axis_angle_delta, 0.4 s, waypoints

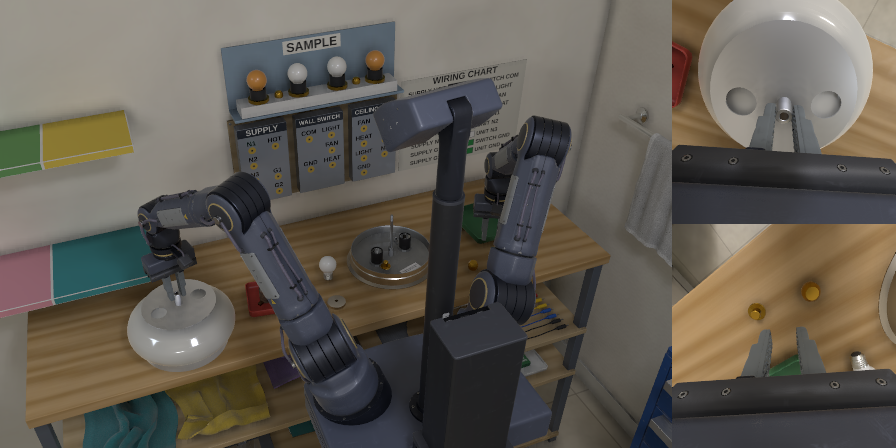R 408 -395 955, 1 0 -100, 47 88 1, 26. L 416 448 1016, 0 0 -100, -27 96 0, 17. Base. Camera -819 460 2042, 77 -26 -58, -34 -94 -3

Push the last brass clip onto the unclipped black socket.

right position: -2.2 -3.5 -2.1; rotation: -0.01 0.01 1.00 15.1
left position: 0.0 0.0 0.0; rotation: 0.23 -0.97 0.13 0.2; gripper: 1.4
base: 0.1 0.0 0.0
